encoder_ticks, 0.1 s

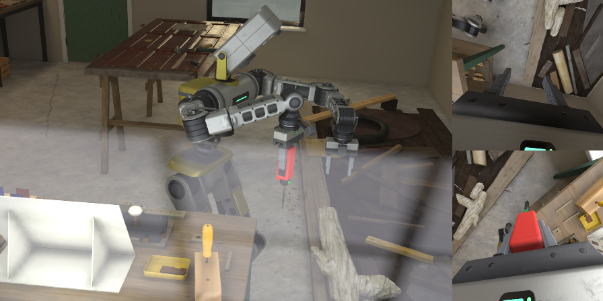R joints 106 54 -85 95 -79 107 46, 449 -281 305, 0 0 -100, -7 -100 0, 42. L joints 88 13 -85 71 87 -94 -6, 512 34 174, 0 0 -100, 90 43 0, 66. Torso joints 402. Base. Camera 1124 -1750 1027, -48 78 -39, 85 53 3
3249,2665,1078,3124,1149,3260,2572,42,3046,2193,1082,2861,3033,982,1976,66,402,0,0,2048

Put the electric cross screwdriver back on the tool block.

3246,2707,1070,3086,1125,3263,2657,32,3046,2194,1083,2862,3033,982,1977,66,402,0,0,2048
